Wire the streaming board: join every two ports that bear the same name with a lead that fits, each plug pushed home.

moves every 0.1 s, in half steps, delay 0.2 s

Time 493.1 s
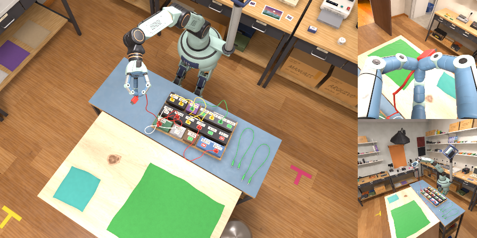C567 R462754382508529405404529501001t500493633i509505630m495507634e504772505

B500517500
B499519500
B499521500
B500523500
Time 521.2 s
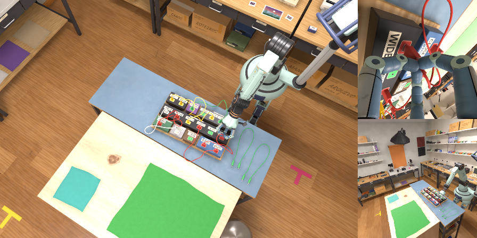C567 R572882382468577445459436435001t500494630i509504633m491504633e623762452

R501522502
R501524502
R503526500
hold
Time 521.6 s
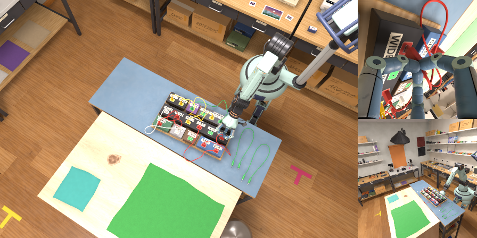C567 R571883382467576444459435436001t500496629i508507632m491506633e622762451

hold
hold
R503520500
R503516500
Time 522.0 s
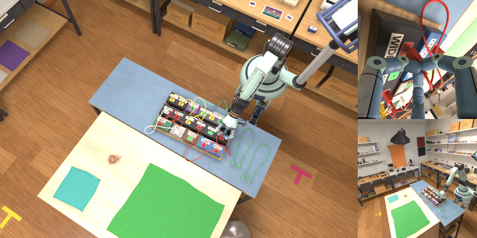C567 R572883382467576444459435436001t500497629i508508632m491507632e622763451

R502512499
R503506498
R502502499
R502498499
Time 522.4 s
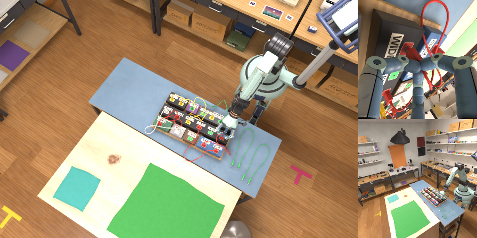C567 R572883382468577444459436435001t500497629i508507632m491507632e622763452

R498498501
R497498502500502500500
R497500502500504500500
hold
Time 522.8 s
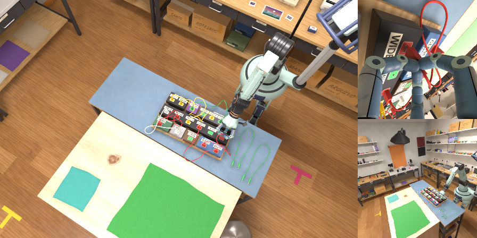C567 R572883382468577445459436435001t500495630i508505633m491505633e623762452

R500502500
R500504500
R500508500
R502510499
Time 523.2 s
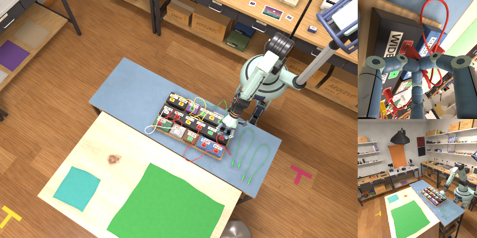C567 R571883382467577445458436436001t500495630i509505633m491504633e623762452

R503512500
R501516502
R500520503
R498522501
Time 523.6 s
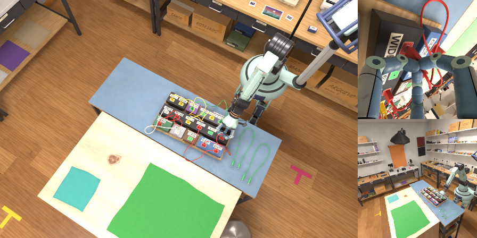C567 R572883382467577445458436436001t500495630i509505633m491505633e623762452

R501524502
R500522500
R500526500
R498526501
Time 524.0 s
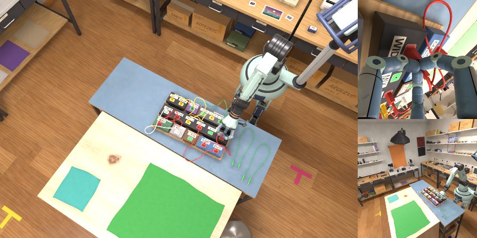C567 R572885382466576445458435436001t500496629i509506632m491506633e622763450

hold
R497524500
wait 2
R497516500
R497504500
R497498500t500503498i487490490m513491490
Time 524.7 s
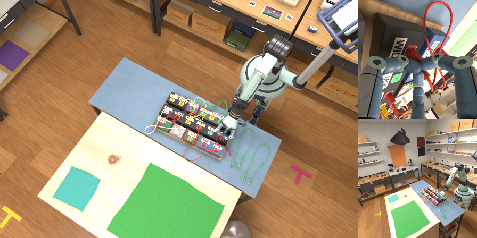C567 R572885382466576445459435436001t500497628i509507632m491507632e621764450

R498496501t500499501i492494495m508494495
R500494503t500487503i505503499m494503499
R501492504t500485504i508505500m492505500
R503488508t500488502i509506500m490507500
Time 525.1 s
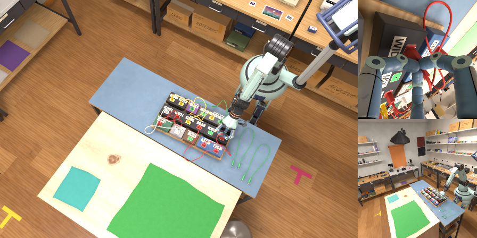C567 R572885382467577445458436435001t500495630i509505633m491505633e622763451

R506482511i506504501m494504501
R510468515i502501500
R513454520
R516446518496504501500m501500500
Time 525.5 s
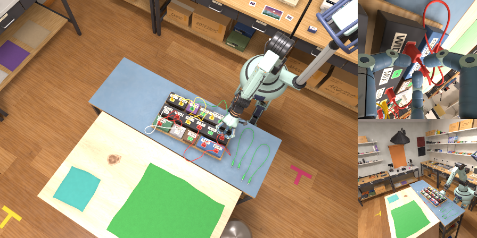C567 R572882384467577445458436436024t500480633i517510633m483510632e624761453

R516440508489510499500
R519450492483518495500
R522464480480524490500
R523482472480526485500
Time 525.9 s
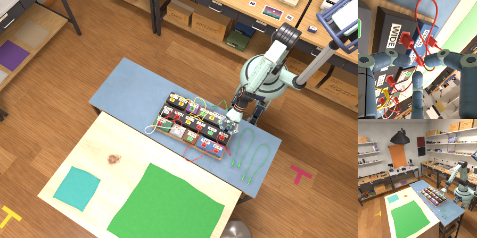C567 R576871387465575444456434440024t500480633i517510632m483510632e632756463

R523494467481528482500
R522502463484528480500
R522506460487528480500
R524512459487530480500
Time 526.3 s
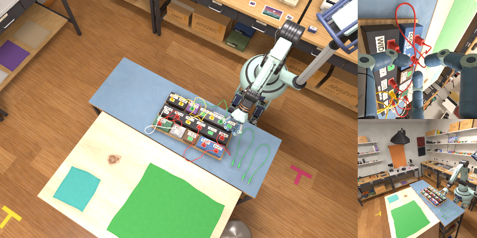C567 R580866382461570440439432460024t500480633i517510632m483510632e635755465

R522520460488530479500
R521522458490530477500
R519526457491530479500
R519530457492530481500
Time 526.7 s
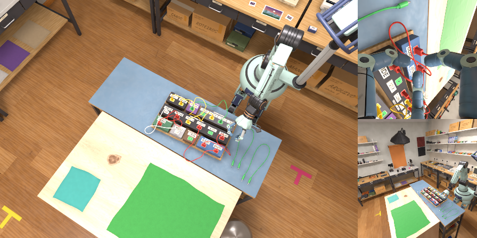C567 R585868373459571442422440481024t500480633i517510632m483510632e634757459

R518534458494532479500
R515538458496532478500
R514542459496530478500
R512550460498530478500
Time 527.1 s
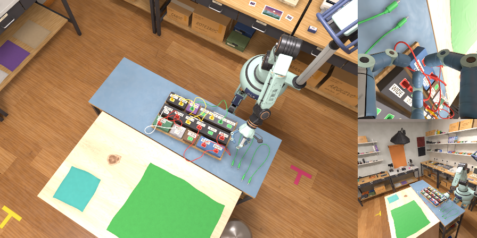C567 R589875364458574448412453504024t500480633i517510632m483510632e632761448

R508560461500532480500
R503560468500526484500
R497556477503516490500
R496538488502508493500
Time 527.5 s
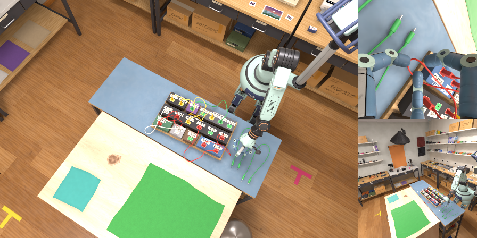C567 R592886355459580457409467526024t500480633i517510632m483510632e630769435

hold
hold
hold
hold
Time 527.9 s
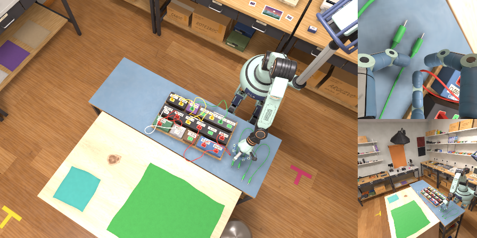C567 R591894352460583461410472532024t500480633i517510632m483510632e629775428

hold
R497500500
hold
hold
R500502497
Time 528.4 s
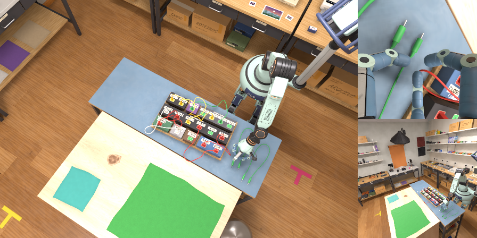C567 R591894352460583461410472532024t500480633i517510632m483510632e629775429

R494512489498502501500
R487524480498504501500
R485538481498504501500
R489542486
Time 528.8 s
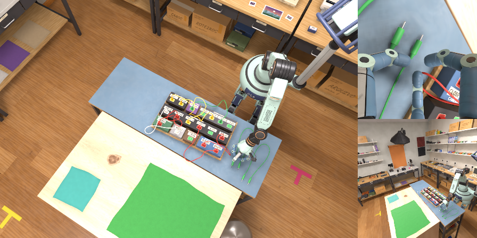C567 R590895350459583461410472533024t500480633i517510632m483510632e628776427

R495532494498502501500
R496524498t500504501i496498500m504497500
R496524498502500503500
Rt500502503i496498500m504497500
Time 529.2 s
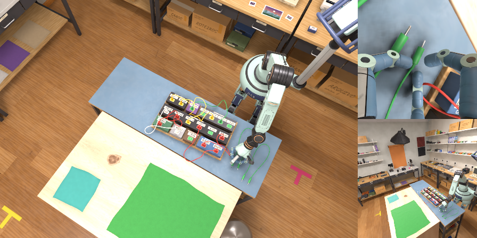C567 R588901348459582460411473535021t500483630i517510632m483510632e627781423

Rt500501503i496497500m504497500
Rt500501504i496497500m504498500
Rt500500504i496498500m504498500
Rt500500504i495498500m504498500
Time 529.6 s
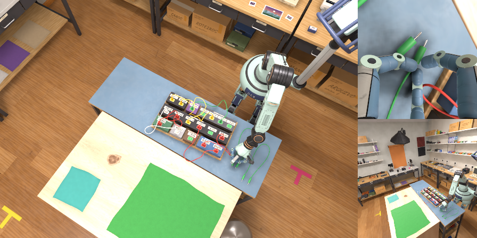C567 R589902349460582460410473535008t500492629i512507633m488507633e626781423

Rt500500504i500500501m500499500
Ri500499500
Rt500500504
Rt500500504
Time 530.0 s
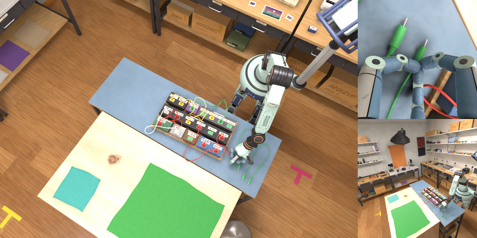C567 R588902348458582461411471535004t500495628i510508633m490507633e626781422

Rt500500504
Rt500500504i501498500m500498499
R498510497t500500504
Rt500500504
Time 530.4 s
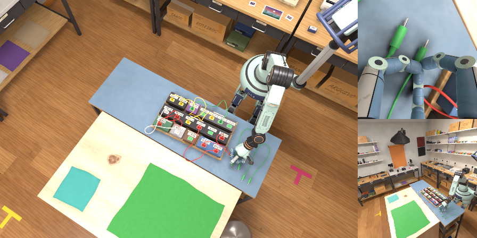C567 R588902348458582461411471535003t500498628i511509633m489508633e627782422

Rt500501504
Rt500499502i496495497m505494496
hold
Ri495495497m506494496
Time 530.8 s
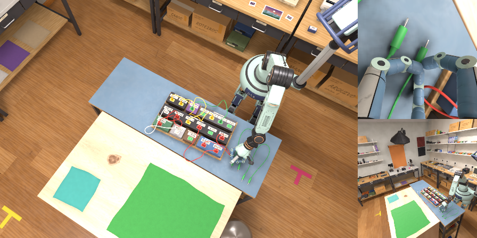C567 R588902348458582461411471535004t500501629i511509633m489509634e627782422

R498500497
R498490497
R498480497
R500472500t500501500i495497497m506495496
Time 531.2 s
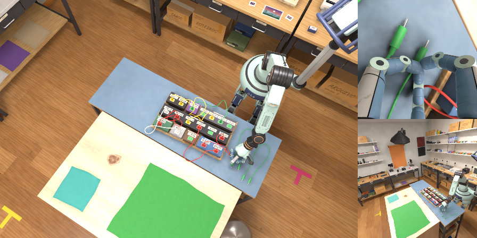C567 R588902348458582461411471535001t500499630i510507632m490508633e627781422

R501466502t500502499i494496496m507495495
R500464500t500503498i494496495m507495494
R500476500t500504498i493496495m508495494
R500494500i493495494m509494493
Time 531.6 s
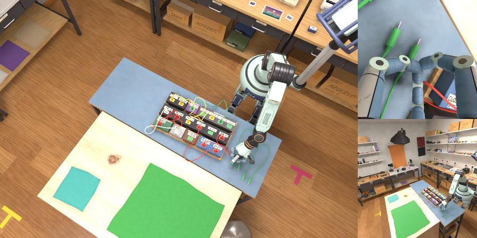C567 R588896348458582461411471535000t500498631i510506632m491506633e627778425

Rt500505497i492495494m509494493
Ri492495494m510494493
R500510500t500502498i494496495m507495494
R500526500499500498500t500492500i501501498m499500497
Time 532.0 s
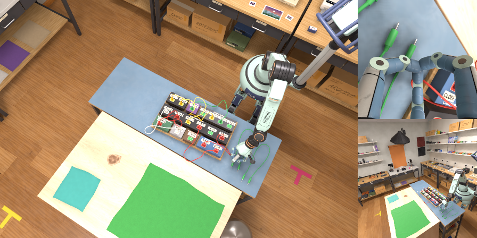C567 R588894348458582461411471535000t500498631i509506632m491506632e628777426

R504520505t500483502i507504501m493504500
R510500510t500483503i508506502m491506501
R515474513t500489502i507504502
R518458516t500496500m496502501
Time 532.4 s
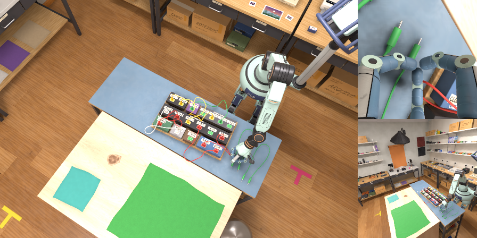C567 R588897348458582461411472535012t500487632i512507631m488507631e627778425

R513464513i501500500m499500500
hold
hold
hold
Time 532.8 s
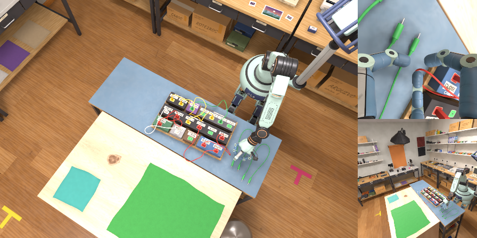C567 R591890352458582461411472535024t500480633i517510633m482510633e630773430

R500502497
R500506497
R499512496503500500500
R498514497
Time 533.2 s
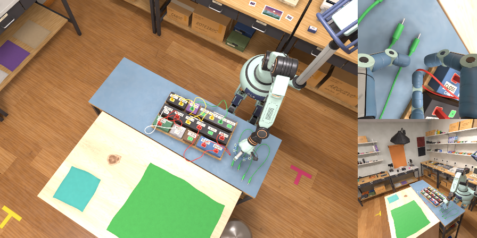C567 R591891351458582461411472535024t500480632i517510633m482510633e630773430

R499510498
hold
R500500500
hold
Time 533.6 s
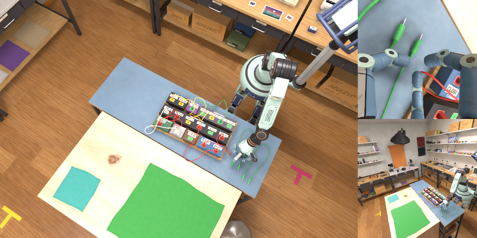C567 R591893351458582462411471535024t500480632i517510633m482510633e629775428

R499504498
R490518490
R482532484499502498500
R482542484497504500500
R487544490
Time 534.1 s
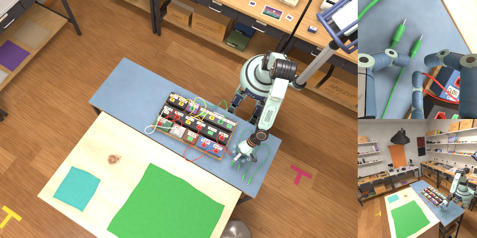C567 R590894350458582462411471535024t500480632i517510633m482510633e629776427

R493532495
R497526500t500504502i495497500m504497500
Rt500503502
Rt500502503m504498500
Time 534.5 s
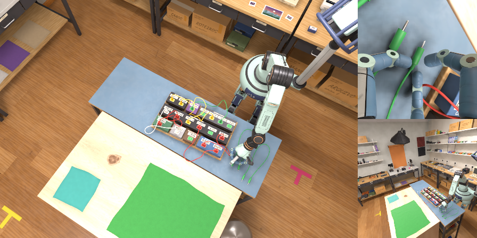C567 R588901347458582461411473537022t500482630i517510633m482510633e626781422

R498514494t500503502i495497500m502497501
Ri498499500m503496501
Rt500497501i500499499
Rt500503498i494496496m504496497
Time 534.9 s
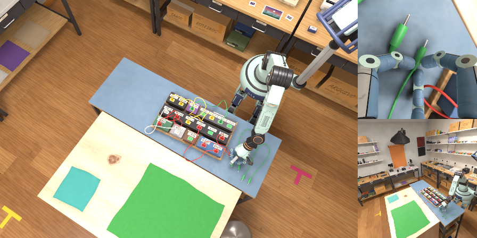C567 R588902348459582461411473537012t500488632i513508633m488509632e626782421

Rt500504498m504496496
R498510497i493496496m504496496
R498502497i495497498m502496497
R496490498
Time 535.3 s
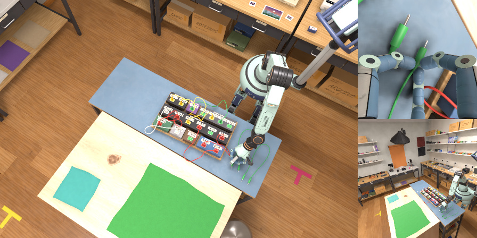C567 R588903347459582461411473537009t500488632i511507631m491508632e626782421

R498480497t500505497i496497498m504496496
R500472500i497497499m505496497
R500464500t500504497i497498498m506496496
R500464500t500505497i497498498m506495496
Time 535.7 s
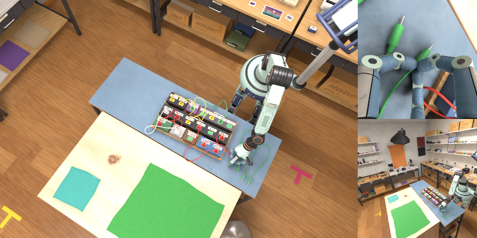C567 R587901347458582461411472537003t500490632i506504629m491506631e627781422

R500476500t500506497i496497498m507495495
Rt500506496i495497497m508495494
Rt500507496i494496497m509494494
Rt500508495i493496496m510493493
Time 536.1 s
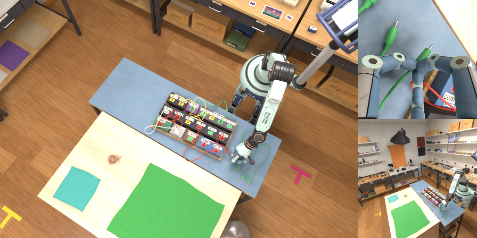C567 R587894347458582461411472537002t500490632i505503629m491506631e628777426

R500496500
R497474502501496504500t500510494i492495494m512492491
R495452507502488509500t500510493i491494493m513492490
R491446512505480513500t500511492i490494492m513491489
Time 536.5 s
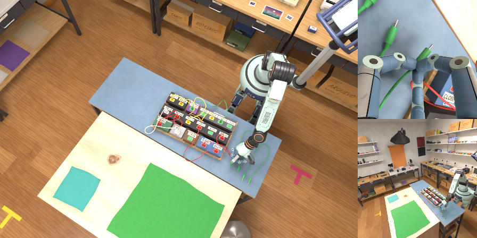C567 R587894347458582461411472537001t500491633i505503630m491506632e628777426

R490450516510474520500t500512492m514491488
R486458518513472523500t500512491i489493491m515490487
R486464518514472522500t500513490i488492490m516490486
R485470520516472520500
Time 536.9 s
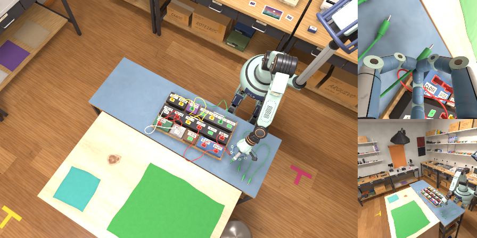C567 R585883350455579459411461523001t500491633i505503630m492506633e629771433

R485472520516474520500t500514489i487492488m517489484
R485476520516474520500i486491488m518488484
R483478521517474522500t500515488i486491487m518488483
R483478521517474522500i485491486m519488482
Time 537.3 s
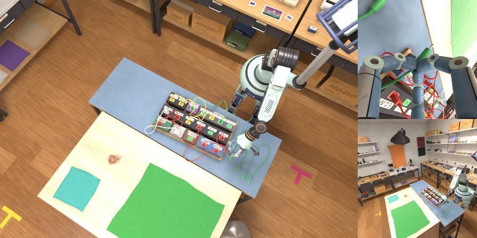C567 R582876354451576458416446500001t500491633i505503630m492506633e630767438

R486480521519474521500t500516487i484490485m519487481
R486482521519474521500
R483484521519476521500t500517486i483490484m521487480
R482486522520476520500i483489483m521486479
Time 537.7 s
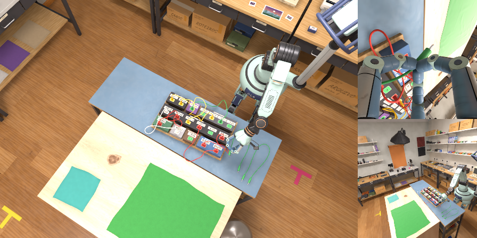C567 R579871358447574457428435476000t500491633i504503630m492506633e631764443

R483486521522476521500
R484486522522476521500
R484488522522476521500
R483490521520476520500
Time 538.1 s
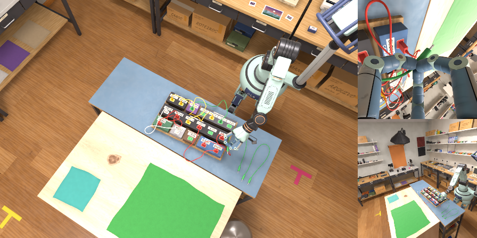C567 R575868363444571458445430454000t500492633i504503630m492506633e631762447

R483490521522476518500
R484492522523476520500
R484492522523478520500
R483494521523478520500
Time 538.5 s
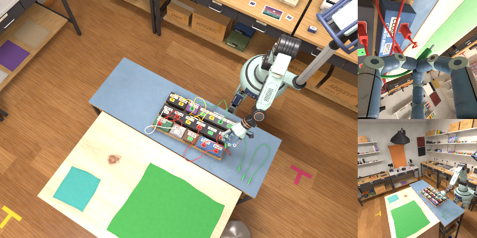C567 R571865368441569459466432435000t500492633i504503630m492506633e631761450

R483494521523478520500
R483496521525478519500t500517486
R484496522525478519500
R484498522525478519500
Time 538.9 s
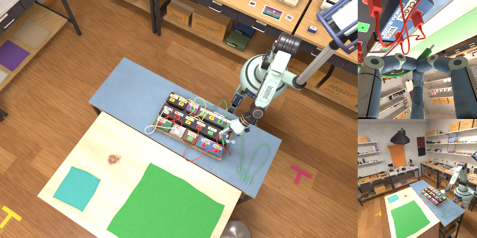C567 R568864372438567460488442420000t500492633i504503631m492506633e631760452

R484500522526478517500
R485500520526478517500
R485500520526478517500m521486479
R483502521526480517500
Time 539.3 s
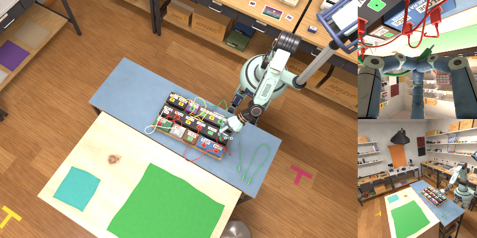C567 R564863377435566462510458410000t500492633i504503631m492506633e631759454

R483504521525480516500
R485508520527478515500
R486508521528478516500
R486510521528480516500
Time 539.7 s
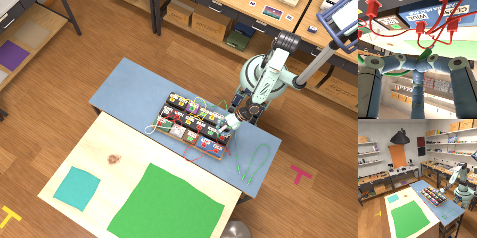C567 R561864381433564464529478407000t500492633i504503631m492506633e630759455

R486514518528480513500
R486518518530480512500
R488522517530480512500
R490530516529480511500
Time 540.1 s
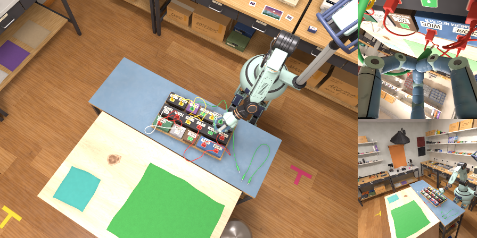C567 R558866385431564466543499410000t500492633i504503631m492506633e629760454

R488536514527480509500
R490538510522486506500
R495536507516494500500
R500522503
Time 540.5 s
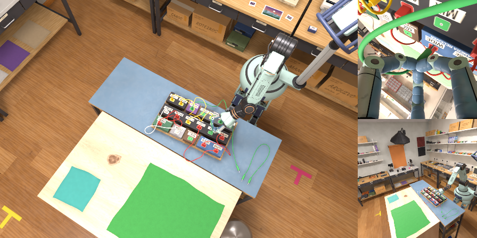C567 R555871389430565470556522420000t500492633i504503631m492506633e626762451

R501508502502500499500
hold
R500500500
hold
